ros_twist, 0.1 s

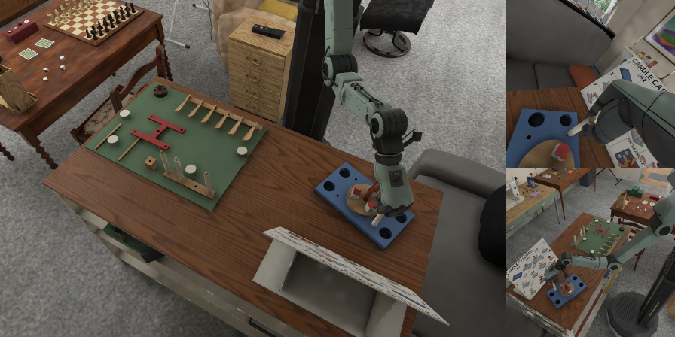R 672 396 1027, 0 1 -100, 83 56 1, 3, tips 20 40 149, 21 70 150, 9 54 75, -14 52 67. Base. Camera 1226 194 1851, -53 -20 -82, -38 92 2

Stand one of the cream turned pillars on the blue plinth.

twist: {linear: {x: 0.000, y: 0.000, z: -0.028}, angular: {x: 0.00, y: 0.00, z: 0.00}}
gripper: {position: 0.000}
thumb: {thumb_x: 0.000, thumb_y: 0.000, thumb_z: 0.000}
index: {index_x: 0.000, index_y: 0.000, index_z: 0.000}
middle: {middle_x: 0.000, middle_y: 0.000, middle_z: 0.000}
ring: {ring_x: 0.000, ring_y: 0.000, ring_z: 0.000}
cmd_vel: {linear: {x: 0.000, y: 0.000}, angular: {z: 0.00}}
